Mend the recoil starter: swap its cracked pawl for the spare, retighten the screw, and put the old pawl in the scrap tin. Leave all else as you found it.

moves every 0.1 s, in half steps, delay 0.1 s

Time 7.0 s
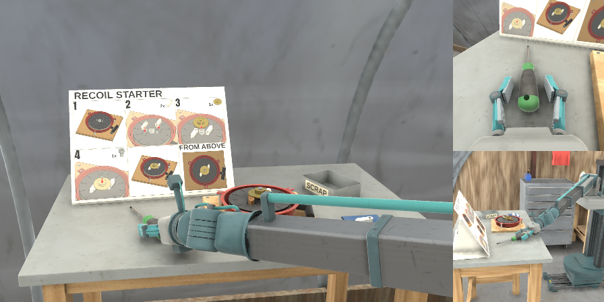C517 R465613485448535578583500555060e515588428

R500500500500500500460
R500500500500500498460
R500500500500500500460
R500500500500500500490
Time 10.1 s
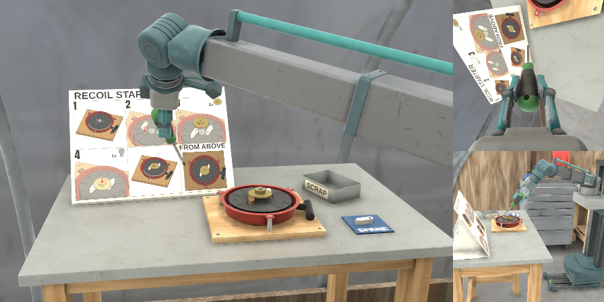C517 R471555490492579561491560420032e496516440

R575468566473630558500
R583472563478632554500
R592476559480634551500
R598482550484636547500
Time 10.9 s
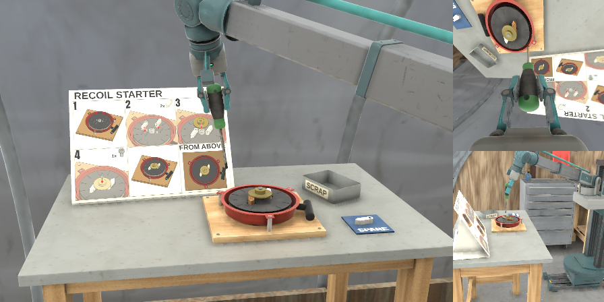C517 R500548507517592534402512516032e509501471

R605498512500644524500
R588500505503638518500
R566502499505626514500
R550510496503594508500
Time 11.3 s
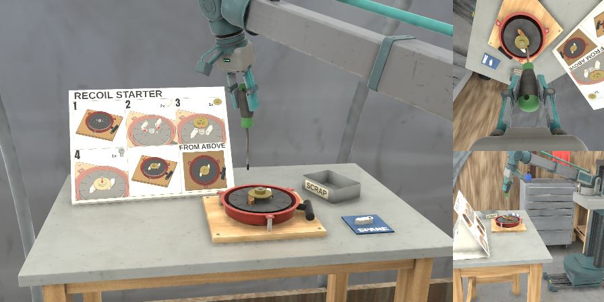C517 R514548509525595519437501578032e517500481

R541520495502558504500
R532532497
R522540498500512500500
R512534499
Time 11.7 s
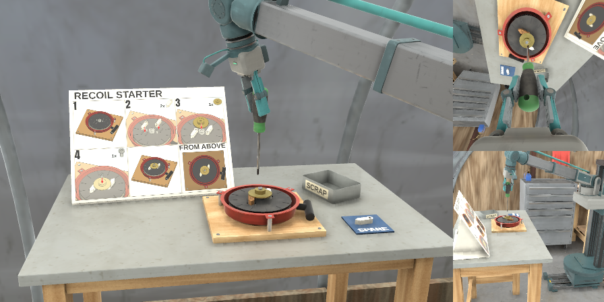C517 R520551508527595513458500591032e520502483

R504522500
hold
hold
hold
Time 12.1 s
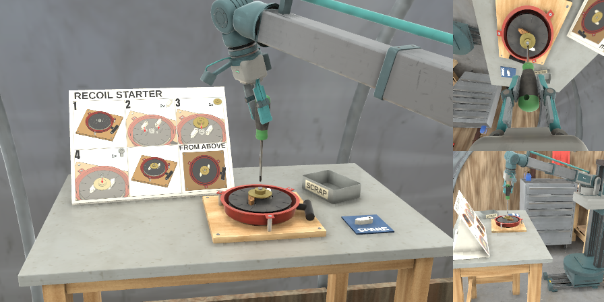C517 R520555508528595513459500591032e521506483

hold
R500508498
R500514496
R500518496
R500516498
R500514500
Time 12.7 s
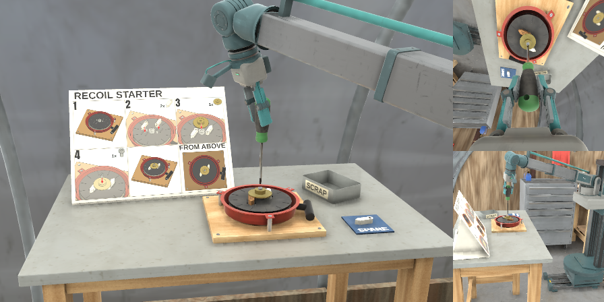C517 R520557508528595513459500591032e522508483

R500514500
R500514500
R500514500
hold
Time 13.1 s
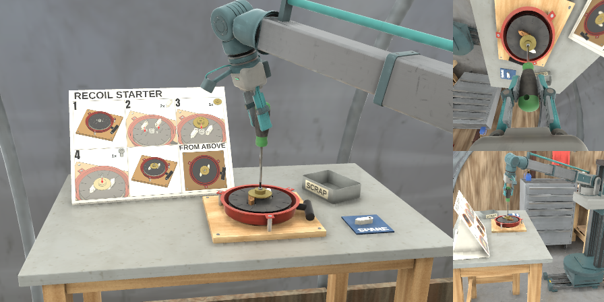C517 R520559508528595513459500591032e521510483

hold
hold
R500510500498474500500
R502512500498444500500
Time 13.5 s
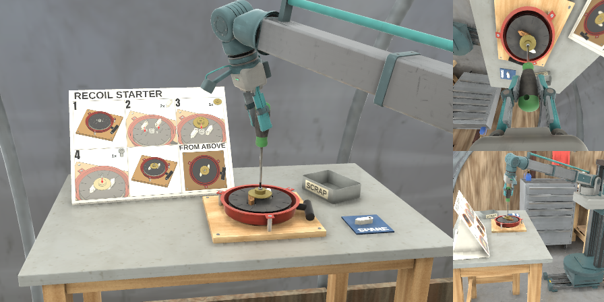C517 R520559508528595514458499591032e521510482

R504512498500404500500
R506512496500374500500
R506510496500352500500
R508510499500342500500
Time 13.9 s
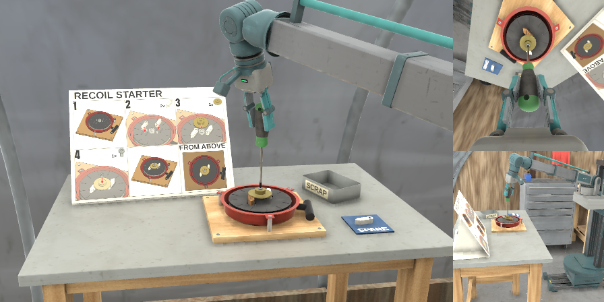C517 R521559507516595526416499554032e529510475

R508510501500338498500
R508510503500338498500
R506510502500338498500
R508508505500338498500
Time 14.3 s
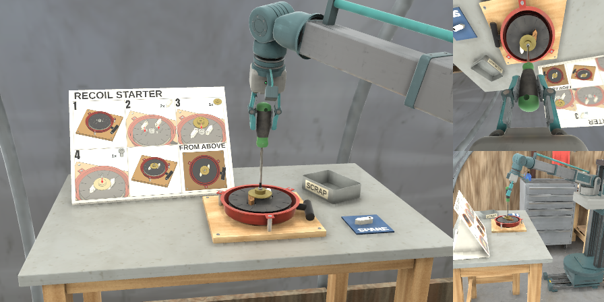C517 R522559507491595530404499474032e543510472

R506508506500338498500
R506508506500338498500
R503508508500338498500
R501508508500336498500
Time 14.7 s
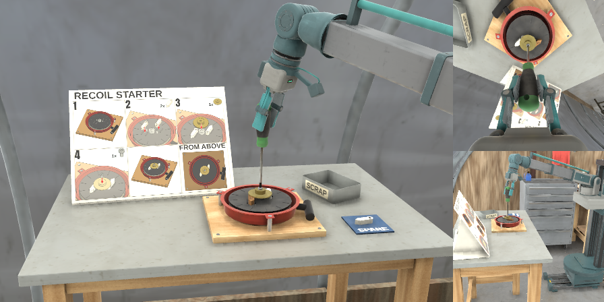C517 R523559508472595513456499410032e554510481

R499508510500336498500
R499508510500336500500
R497508510500338500500
R497508508502338500500
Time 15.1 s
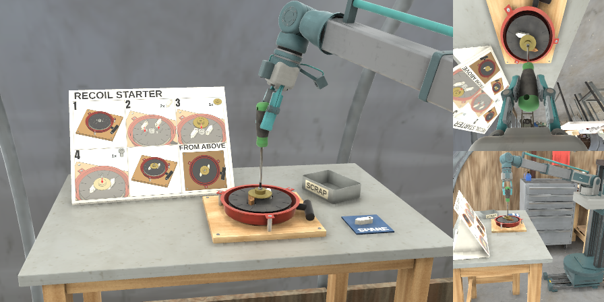C517 R523559509471595491528500404032e554510492

R498508504504338500500
R498508498508340503500
R502508494510358503500
R505508490512382505500
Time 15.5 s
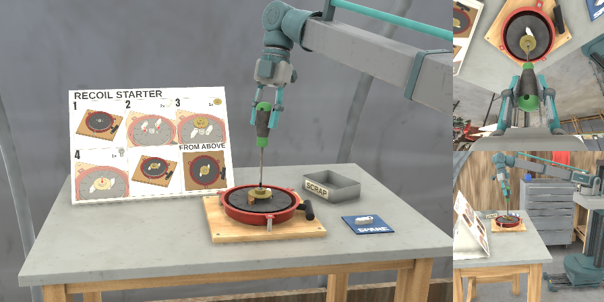C517 R523559509488596473594502465032e544510505

R505508490510422503500
R502508494508456503500
hold
R500508500
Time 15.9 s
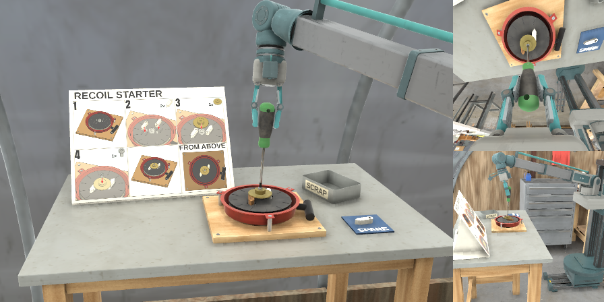C517 R524559508495597474600505498032e541509503

hold
hold
R500496500
R500488500500504498500
R498484504496526498500
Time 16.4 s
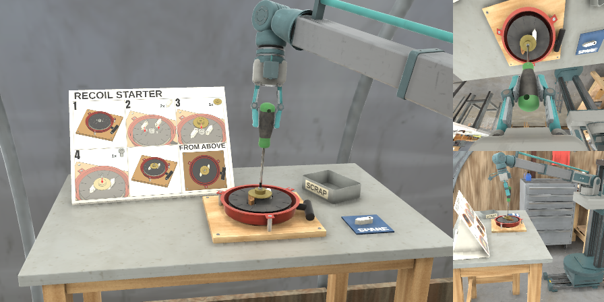C517 R524559508495597474600505499032e541509503

R495484510492556495500
R495490512488598495500
R495498512488630497500
R500500504492652499500
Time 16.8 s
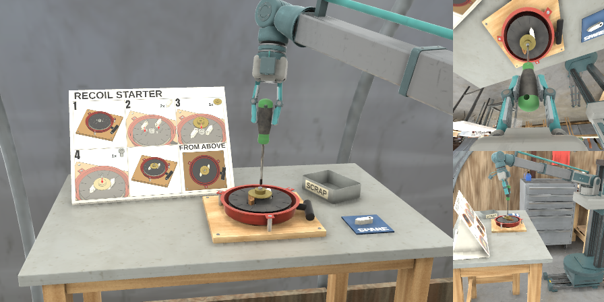C517 R523557509489596473595502468032e543507504

R504498498496662500500
R504498494498666500500
R503500492498668502500
R501500492500668502500
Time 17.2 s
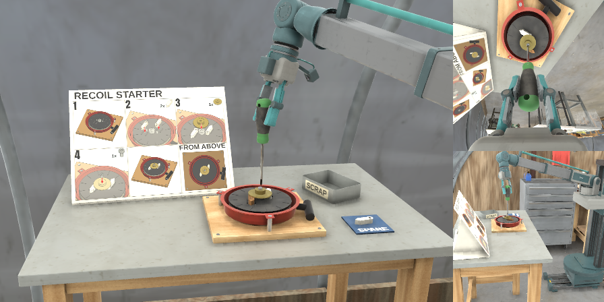C517 R523557509473595488540500408032e552508498

R501500492500668502500
R499498492500668502500
R495498492500668502500
R494498494500668500500
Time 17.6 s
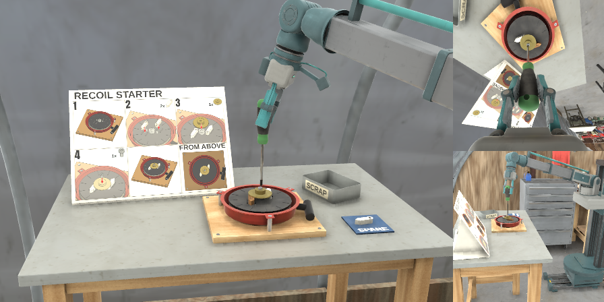C517 R523557508475595516445500416032e553508479

R492498495500668500500
R492498497502668500500
R492500499502668500500
R492500501502668500500
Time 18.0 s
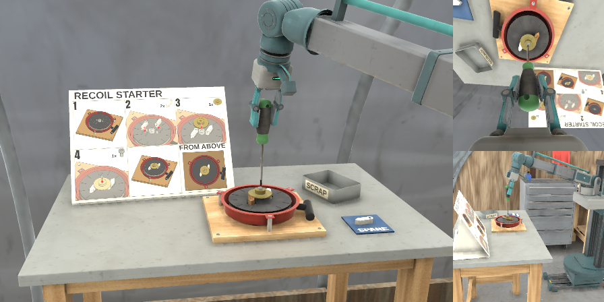C517 R522557507497595530401500488032e540508472

R492500501502668500500
R492498503502670500500
R494498504502670500500
R498498502502670502500
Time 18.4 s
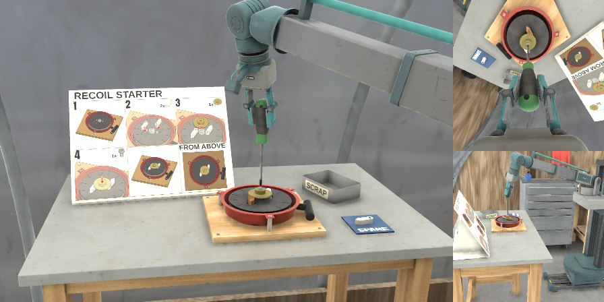C517 R521557507518595524421500561032e529508475

R502500500504664504500
R508502495505646508500
R511502491507620511500
R509502491505580508500
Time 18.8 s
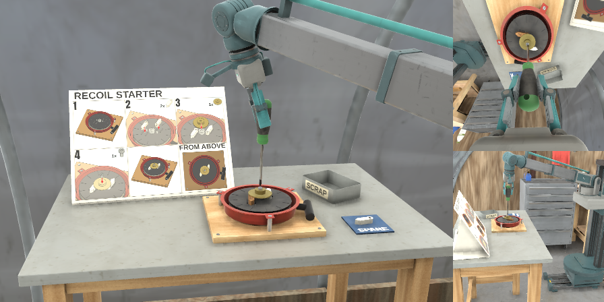C517 R521557508528596505492497600032e522508486

hold
hold
hold
hold
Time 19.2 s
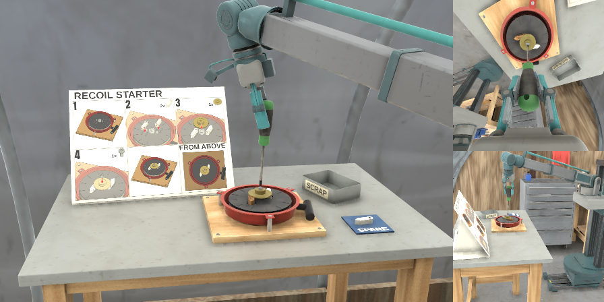C517 R522557506526597500518495598032e524507488

hold
R500502500
R500504500
R500510500
R500514502500496500500
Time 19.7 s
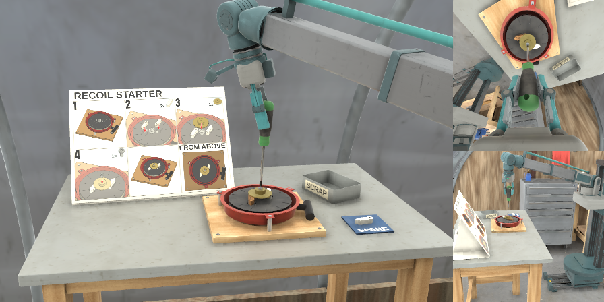C517 R522558507526597500518495598032e524508489

R496512506496474496500
R491508507495444492500
R489506509493404489500
R491506507495370490500
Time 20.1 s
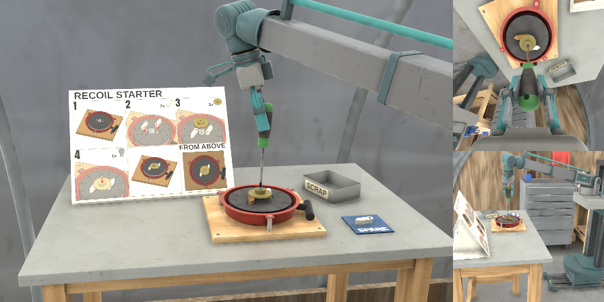C517 R521559507529596504496497600032e522509487

R496508502496348494500
R500506498498336496500
R504506496500332498500
R506506496500330498500
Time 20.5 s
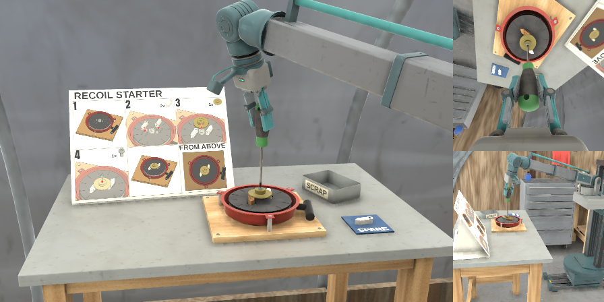C517 R521559507520595523425499566032e527510477

R506506498500330498500
R508506501500330498500
R506506500500332498500
R508506503500332498500
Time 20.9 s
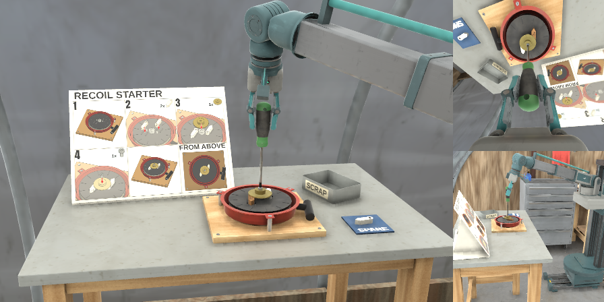C517 R522558507498595531400499495032e538510472

R506506504500332498500
R506506504500330498500
R504506506500330498500
R504506506502330498500
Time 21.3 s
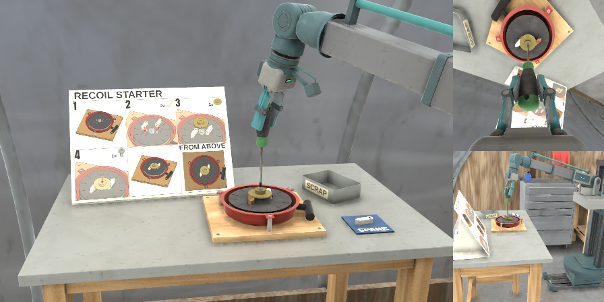C517 R523558508475595518440499420032e551510477

R502506506502330500500
R499506508500330500500
R497506508500330500500
R495506508502330500500
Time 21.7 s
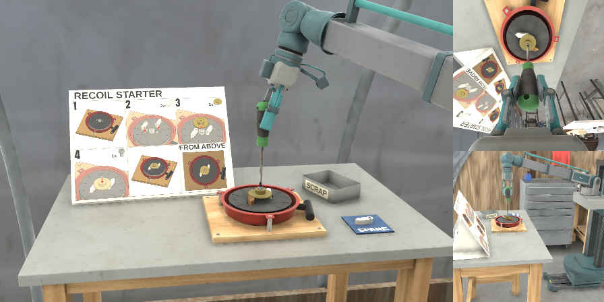C517 R523558509471595489534500406032e553510495

R498506502504330500500
R500506498506334502500
R505506492510352503500
R507506489512378505500
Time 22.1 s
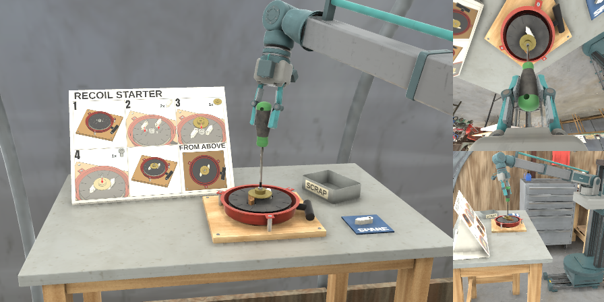C517 R523558509488596473593502464032e544509504

R507506489512420505500
R505506492508454503500
hold
hold
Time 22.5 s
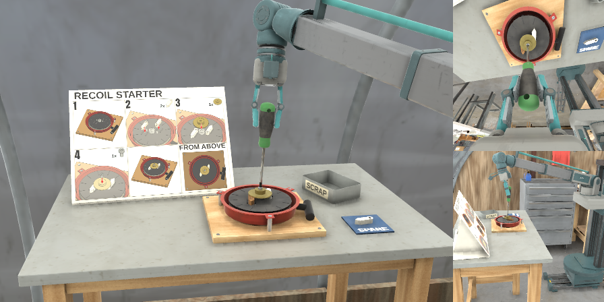C517 R524558508495597475600505497032e542509503

hold
hold
R498496500
R498486502500506498500
R496484506494528498500
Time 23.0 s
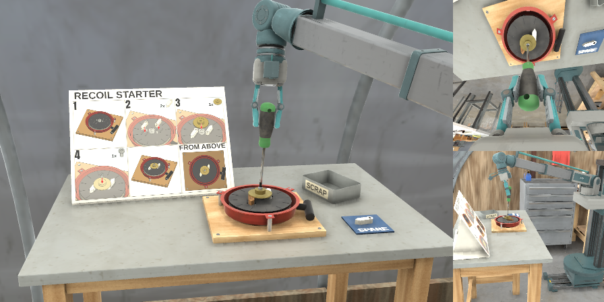C517 R524558508495597475600505499032e541509502

R495484510490558495500
R495492512488596495500
R495498512488628497500
R498500504492650497500
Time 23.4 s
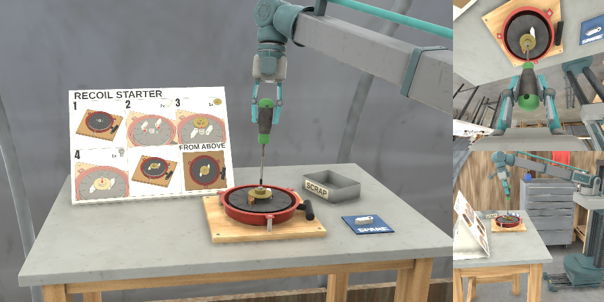C517 R523556509491596473597502476032e543507504

R502498498496662500500
R502498496498666500500
R502500494500668502500
R500500494500668502500
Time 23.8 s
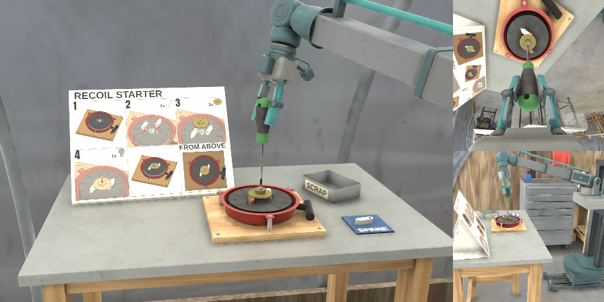C517 R523556509474595485550500413032e552508498

R501500492500668502500
R498498494500668502500
R496498494500668502500
R496498496500668502500
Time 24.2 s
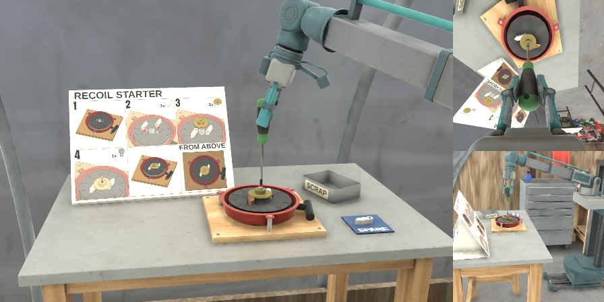C517 R523557508473595513455500411032e552508480

R494498496500668500500
R494498498502668500500
R492498497502670500500
R492500499502670500500
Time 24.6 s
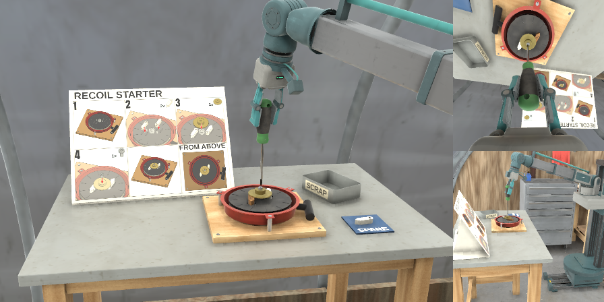C517 R522556508493595529403500477032e541508472

R492498501502670500500
R494500504500668500500
R494498504500668500500
R498500502502668502500
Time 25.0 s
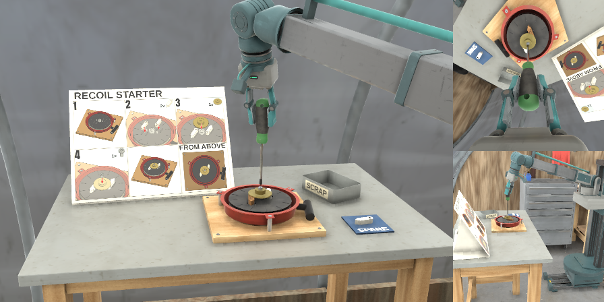C517 R521556508518595524421500561032e526508478

R502500500504664504500
R508502495506646506500
R513502491507620511500
R511502491505580508500
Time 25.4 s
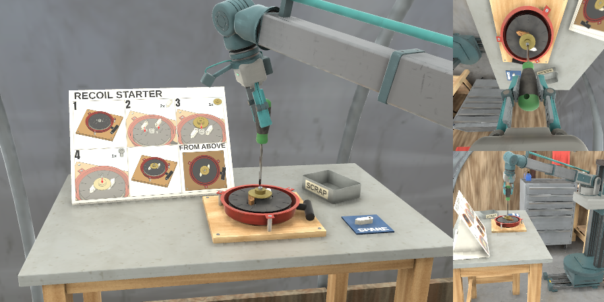C517 R521557508528596507483498599032e522507486

R507500492
hold
hold
R500500500500502500500
